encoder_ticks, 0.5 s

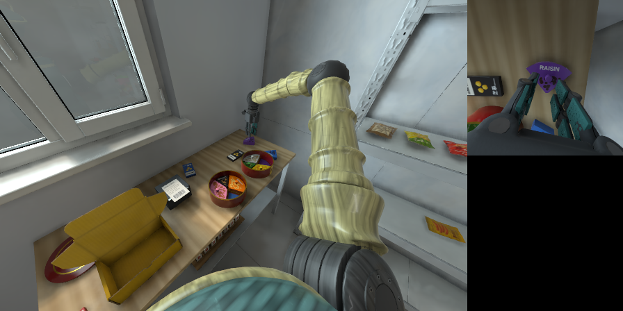R joints 130 50 12 67 -45 -64 -2, 781 -727 92, -1 1 -100, -16 -99 -1, 34. Torso joints 497. Base. Camera 119 -55 638, 61 -48 -62, -62 -79 0
3524,2617,2181,2813,1539,1317,2020,34,497,0,0,2048

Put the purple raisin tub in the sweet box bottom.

3514,2615,2186,2801,1538,1324,2006,34,497,0,0,2048
